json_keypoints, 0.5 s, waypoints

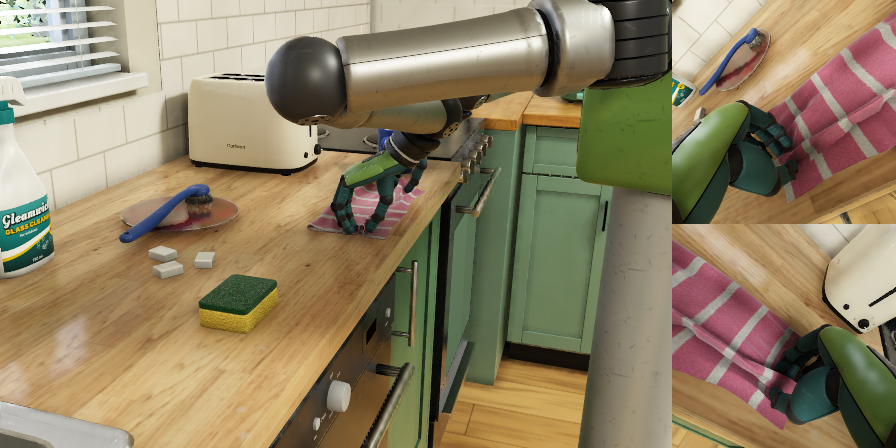R 483 -90 14, 5 2 -100, 96 26 5, 20, tips 16 33 123, 21 67 125, 4 68 125, -13 62 121, -28 64 109. L 421 147 15, 4 1 -100, -97 -25 -4, 16, tips 16 -37 123, 21 -69 125, 4 -66 125, -13 -63 122, -27 -64 109. Camera -150 1097 391, 52 -79 -32, -83 -55 1
{"right": {"points": [477.2, -91.8, 134.3, 463.9, -94.9, 13.4, 502.2, -84.7, 15.4], "thumb": [15.9, 32.9, 122.8], "index": [20.7, 66.7, 125.0], "middle": [3.9, 68.4, 124.6], "ring": [-12.7, 62.2, 121.5], "little": [-27.7, 64.2, 109.0]}, "left": {"points": [416.5, 146.0, 134.8, 404.0, 142.8, 14.2, 438.5, 151.8, 15.7], "thumb": [15.6, -37.0, 122.9], "index": [20.5, -69.3, 125.4], "middle": [3.8, -65.9, 124.9], "ring": [-12.8, -63.0, 121.7], "little": [-27.2, -64.2, 109.3]}}

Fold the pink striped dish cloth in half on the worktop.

{"right": {"points": [485.7, -90.4, 147.9, 455.8, -96.9, 27.0, 521.8, -79.3, 29.0], "thumb": [14.7, 13.3, 123.9], "index": [20.7, 80.2, 125.3], "middle": [3.9, 79.7, 124.8], "ring": [-12.7, 76.8, 121.7], "little": [-28.7, 81.8, 109.3]}, "left": {"points": [424.2, 147.1, 148.6, 394.0, 140.3, 28.0, 458.6, 157.5, 29.4], "thumb": [15.0, -14.4, 124.7], "index": [20.6, -79.6, 125.4], "middle": [3.8, -80.3, 125.2], "ring": [-12.8, -76.1, 121.7], "little": [-28.4, -82.2, 109.3]}}
